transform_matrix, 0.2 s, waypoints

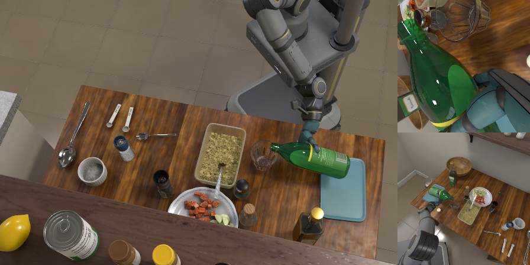R 321 474 125, 39 91 16, 35 1 -94, 70, tips 13 -5 105, 17 78 105, 3 78 105. Camera 798 796 1398, -17 -41 -90, -86 51 -7
matrix: 0.850 0.354 0.391 0.321 -0.421 0.007 0.907 0.474 0.318 -0.935 0.155 0.125; gripper: 0.070; thumb: 0.013 -0.005 0.105; index: 0.017 0.078 0.105; middle: 0.003 0.078 0.105

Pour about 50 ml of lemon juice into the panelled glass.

matrix: 0.868 0.257 0.426 0.324 -0.462 0.102 0.881 0.472 0.183 -0.961 0.208 0.121; gripper: 0.055; thumb: 0.017 0.030 0.106; index: 0.017 0.049 0.102; middle: 0.004 0.062 0.103
